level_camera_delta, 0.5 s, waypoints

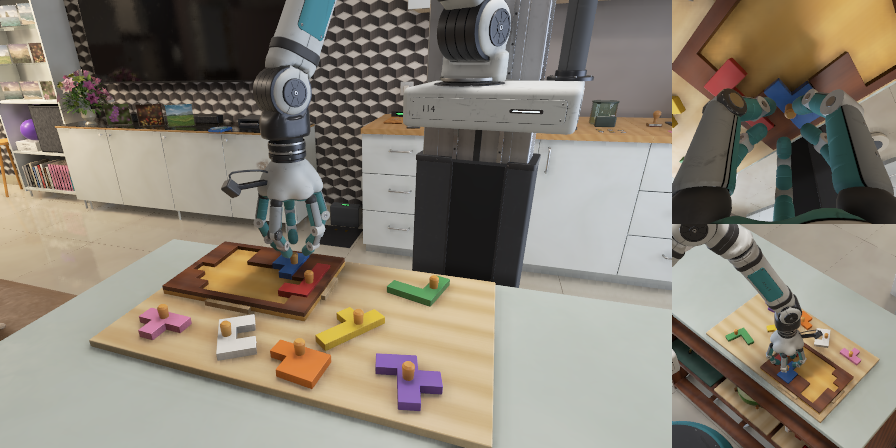R -81 302 647, 1 100 -1, 40 0 91, 40, tips 0 -27 146, 27 -9 146, 17 23 146, -17 23 146, -26 -9 146. Camera 376, -1 38 92, 100 3 0

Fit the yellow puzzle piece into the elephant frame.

R566491395501469500487t500507500i494502500m496494500r504495500l507502500
